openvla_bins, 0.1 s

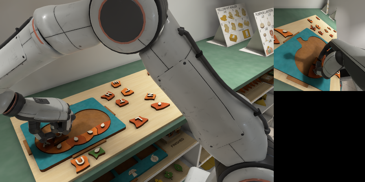R -265 152 692, 5 83 56, 78 -38 50, 5, tips 25 48 155, 26 84 157, 9 64 89, -15 60 79, -31 59 72. Base. Camera 1313, -3 -86 -50

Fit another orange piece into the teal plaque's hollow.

127 129 129 128 128 128 0 128 128 128 128 128 128 128 128 128 128 128 128 128 128 128 128 128 128
